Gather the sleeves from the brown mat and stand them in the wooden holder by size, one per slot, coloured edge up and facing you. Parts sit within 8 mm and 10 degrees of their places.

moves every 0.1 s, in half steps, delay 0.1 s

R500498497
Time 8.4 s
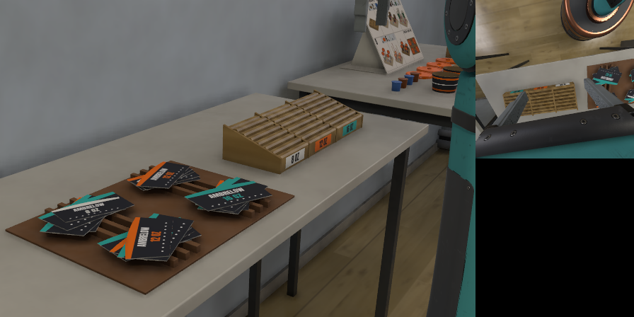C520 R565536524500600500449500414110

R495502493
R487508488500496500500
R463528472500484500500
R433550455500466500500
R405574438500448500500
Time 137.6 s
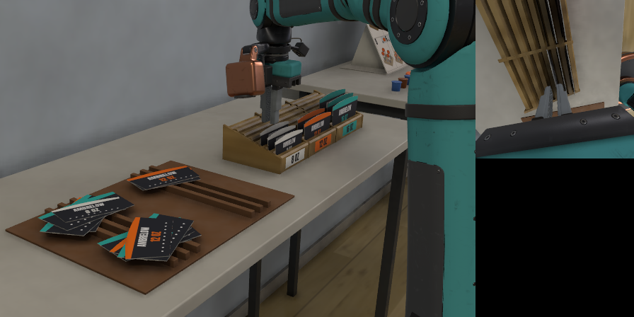C520 R518586540500600500581500441010

R374508406500522500500
R370522402500522500523
R370530402499520501500
R370536402500520503522
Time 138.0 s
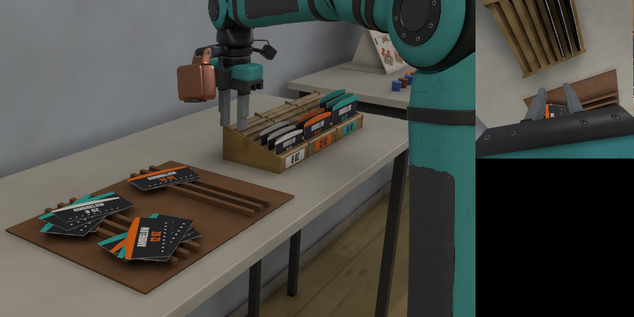C520 R497589525501600500573499431036

R373540405500520503500
R379544408500520503514
R398546422499518501500
R421546438499512501500
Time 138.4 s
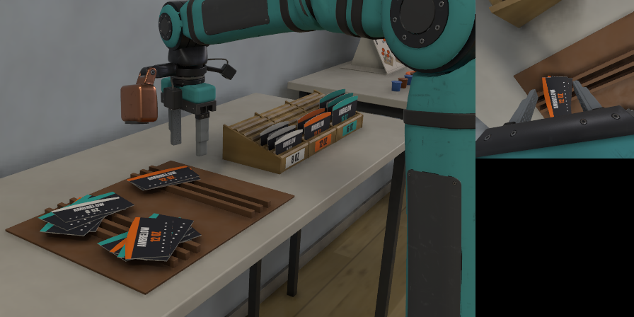C520 R476596510501600500564500424070

R452540464
R475532480
hold
hold
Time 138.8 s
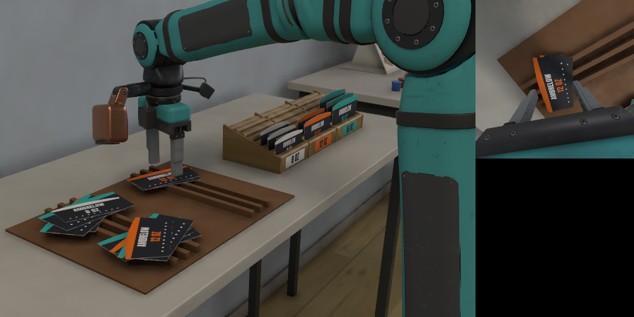C520 R470602506500600500562500422070

hold
R501498499500502500500
hold
hold
hold
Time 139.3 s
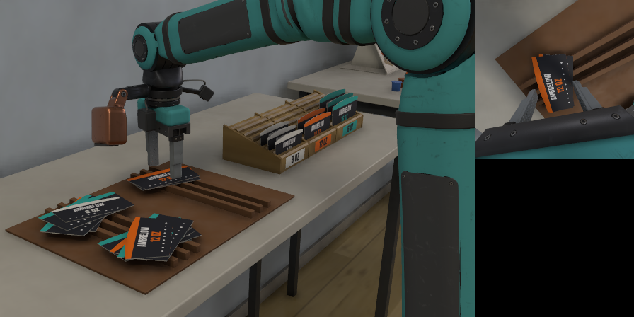C520 R470602506500600500562500421070

R501508499
R501516499
R501518499
R501514499
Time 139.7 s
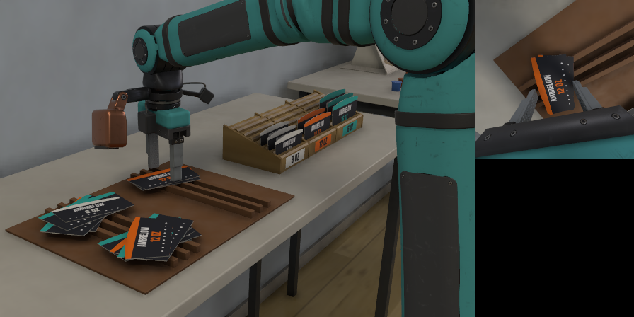C520 R470604506500600500562500421070

hold
hold
hold
R500498497500502500492
hold
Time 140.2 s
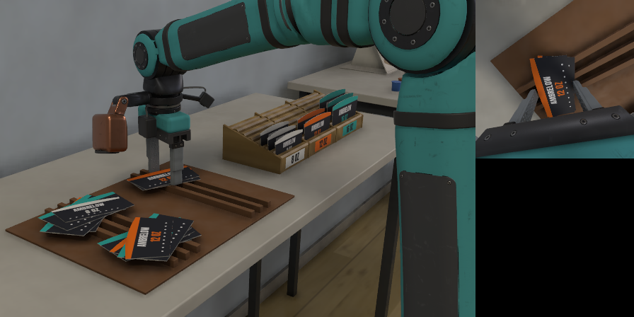C520 R470606506500600500562500421070

R500498497501500501492
hold
hold
R501498499500500500492
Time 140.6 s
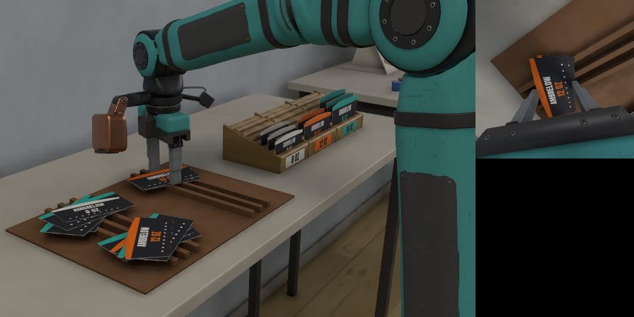C520 R470606506500600500561500421065

hold
hold
R501490499
R506482497500502500500
R528470493500512500500
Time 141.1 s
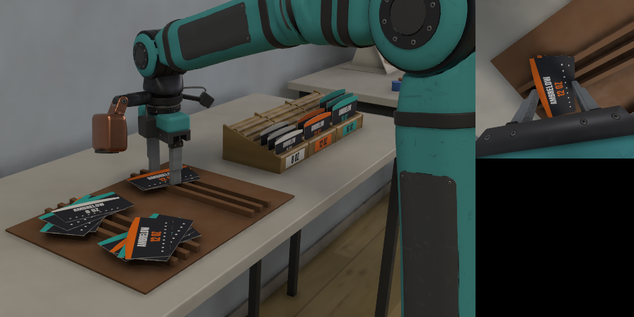C520 R470606506500600500561500421065

R553466486500528500500
R579468482500556500500
R590476479500582500500
R594486480501600499500
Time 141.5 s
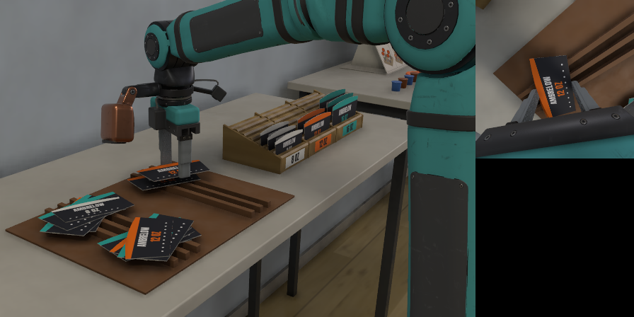C520 R477601504500600500550500413065

R595494479501606499500
R600496480501608499500
R605498480500608500500
R611498482500608500500
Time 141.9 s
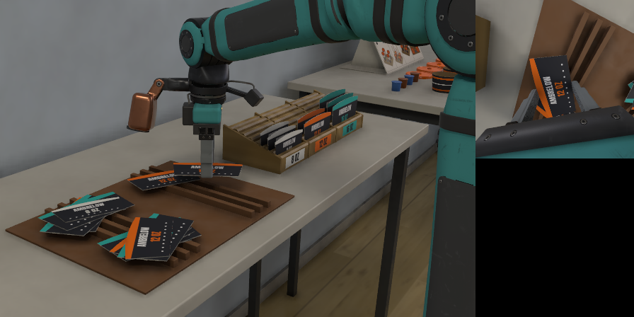C520 R493600502500600500493500400065

R615500487501608499500
R617502494501608499500
R620504499501608499500
R619504509501608499500
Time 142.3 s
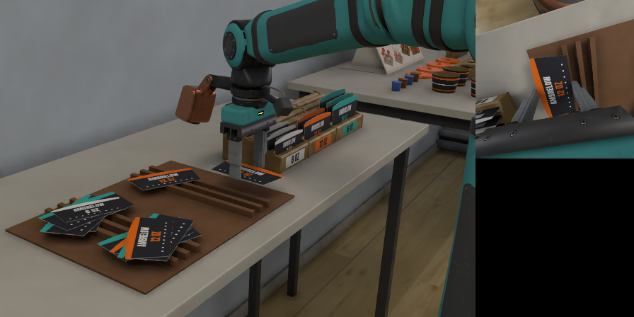C520 R511600499499600500435499424065

R618506513501608499500
R613508522500608497500
R607510528500608497500
R602510534500608497500
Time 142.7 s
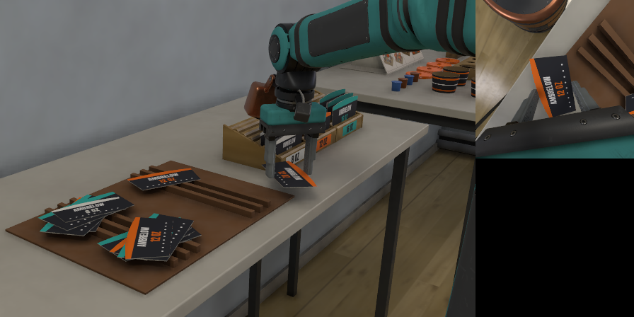C520 R531601502499600500403499477065

R595512538500606497500
R592516544501594499500
R585522546501576499500
R568526541501548499500
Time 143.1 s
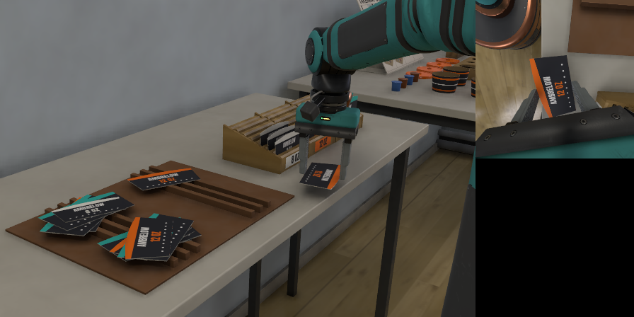C520 R547603508499600500407499538065

R547528529
R526524516
R512518505
hold
